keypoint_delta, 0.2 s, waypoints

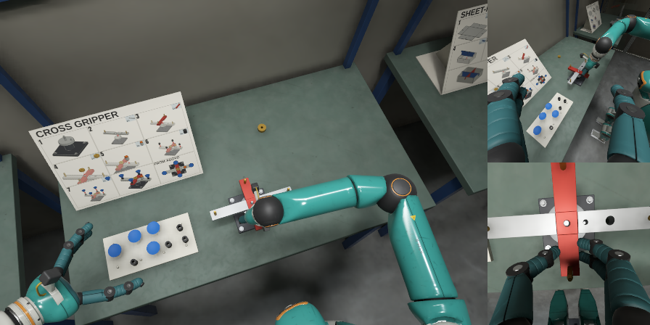R 46 1028 293, -7 97 23, 95 0 30, 24, tips 0 -21 145, 12 20 147, -12 20 146. L -254 705 118, 58 48 66, 75 2 -66, 126, tips 0 75 145, 12 -74 147, -12 -74 147. Base. Camera 1108, 1 91 41, 100 -1 0

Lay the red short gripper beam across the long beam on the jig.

R500500500504499501496499499t500499500 L500500500 B500500500
